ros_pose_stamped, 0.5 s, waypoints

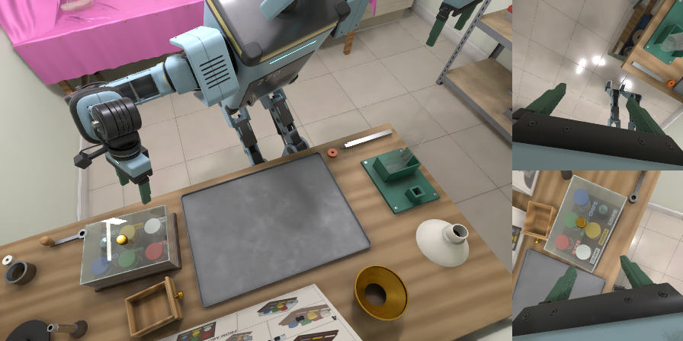R 272 -571 186, 11 -32 -94, -95 -31 -1, 80. L 395 366 281, 0 0 -100, 0 -100 0, 110. Base. Camera 733 -456 769, -47 24 -85, 55 83 -8
right_pose: {position: {x: 0.2723, y: -0.5707, z: 0.1855}, orientation: {x: 0.798, y: -0.578, z: 0.141, w: 0.096}}
right_gripper: {position: 0.0797}
left_pose: {position: {x: 0.3950, y: 0.3663, z: 0.2815}, orientation: {x: 1.000, y: 0.000, z: 0.000, w: 0.000}}
left_gripper: {position: 0.1100}
base: {forward: 0.0000, left: 0.0000, turn_left: 0.000}

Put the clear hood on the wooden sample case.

finished: true
